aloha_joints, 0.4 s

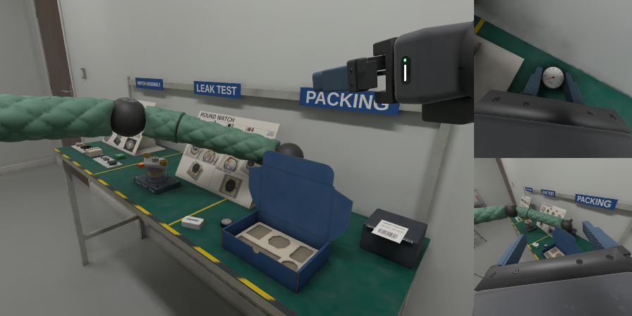R joints 29 35 34 125 -79 89 -22, 581 -453 436, 58 81 -10, 81 -56 15, 110. L joints 86 4 -101 61 -127 69 84, 1042 -114 27, 59 16 -79, 26 -96 0, 41. Torso joints 600. Base. Camera 255 -556 438, 69 65 -31, 69 -73 1
[1.497, 0.072, -1.764, 1.061, -2.221, 1.206, 1.463, 0.37, 0.500, 0.617, 0.589, 2.190, -1.375, 1.556, -0.378, 1.00, 0.600, 0.000, 0.000, 0.000]

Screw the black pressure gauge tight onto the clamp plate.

[1.510, 0.076, -1.757, 1.072, -2.214, 1.219, 1.461, 0.28, 0.500, 0.617, 0.589, 2.190, -1.375, 1.556, -0.378, 1.00, 0.600, 0.000, 0.000, 0.000]
